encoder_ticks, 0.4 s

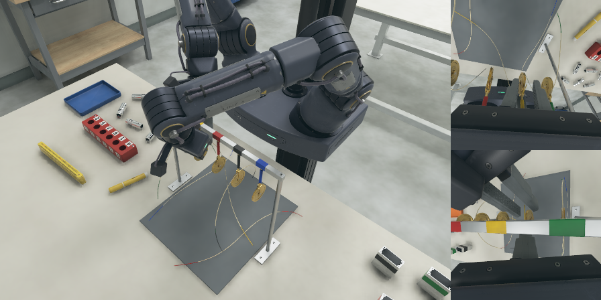R joints -12 29 29 105 -37 40 -120, 445 43 1090, 29 34 -89, 5 -94 -34, 0. L joints -10 49 13 61 -7 95 -140, 497 47 1088, -41 -22 -89, 26 -96 11, 24. Torso joints 576. Base. Camera 845 476 1654, -51 -47 -72, -68 73 0
1908,2377,2373,3246,1623,2504,686,0,1937,2610,2200,2746,1964,3126,451,24,576,0,0,2048

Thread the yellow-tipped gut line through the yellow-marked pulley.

1909,2376,2373,3247,1623,2503,686,0,1940,2607,2202,2750,1965,3121,447,0,576,0,0,2048
